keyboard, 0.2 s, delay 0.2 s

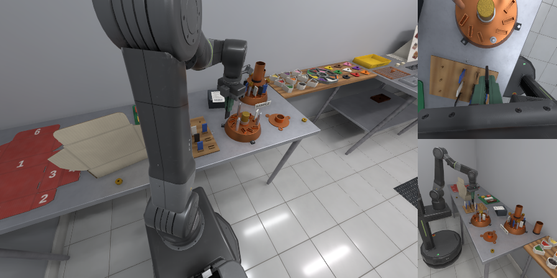R 86 421 542, 0 100 0, 65 0 -76, 5. Base. Head -26 49. Camera 636, 0 76 65, 100 0 0

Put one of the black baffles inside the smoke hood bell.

> d39 r4 w33 q11
